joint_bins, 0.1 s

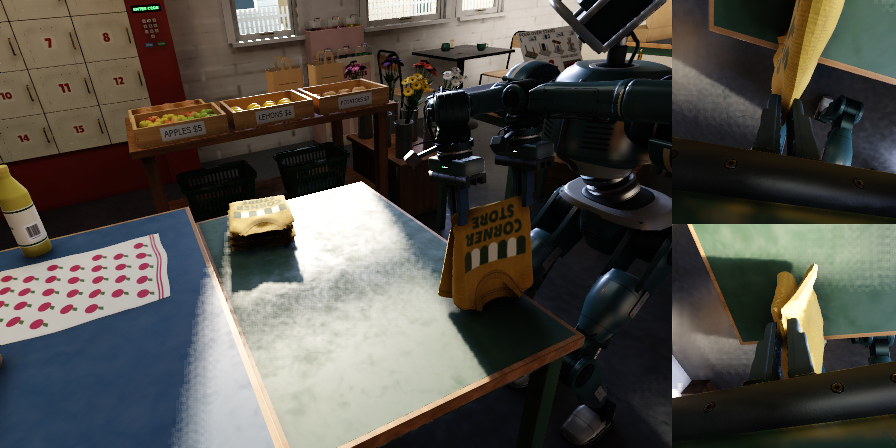R joints 92 -4 -73 55 87 -95 -121, 528 90 207, 0 20 -98, 0 -98 -20, 8. L joints 114 26 -99 114 -71 94 -96, 364 93 205, 1 19 -98, 0 -98 -19, 8. Torso joints 288. Base. Camera 1047 688 618, -35 -81 -47, -90 43 -7

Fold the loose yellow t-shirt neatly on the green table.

125 133 129 133 128 129 128 16 126 122 127 126 126 127 131 17 128 128 128 128
